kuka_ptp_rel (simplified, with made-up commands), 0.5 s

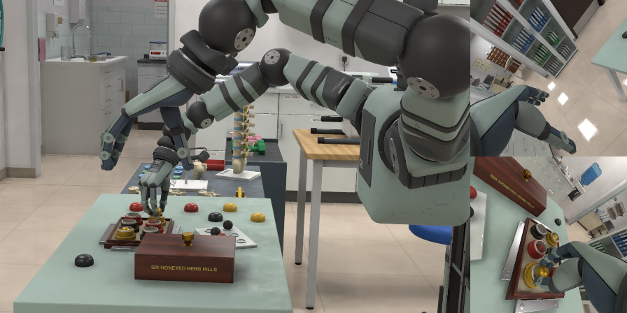R joints 119 41 17 75 -4 -42 -88, 565 -317 50, -1 0 -100, 49 87 -1, 20, tips 12 20 105, 21 51 106, 6 54 105, -8 35 48. L joints 167 61 41 103 74 -15 -54, 468 376 309, 0 0 -100, -100 0 0, 81, tips 13 10 103, 18 -89 104, 3 -89 105, -11 -90 102. Torso joints 676. Base. Camera 329 1215 482, 3 -98 -19, -100 -4 3

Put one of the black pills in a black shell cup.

R: PTP_REL {A1 2.37, A2 0.17, A3 -0.82, A4 1.40, A5 0.67, A6 -0.34, A7 0.21}
R: GRIP(44.4)
R: SET_thumb({thumb_x 1.0, thumb_y -9.8, thumb_z 0.1})
R: SET_index({index_x -1.2, index_y 15.5, index_z -0.9})
R: SET_middle({middle_x 0.0, middle_y 13.2, middle_z 0.1})
R: SET_ring({ring_x 0.0, ring_y -1.9, ring_z 6.7})
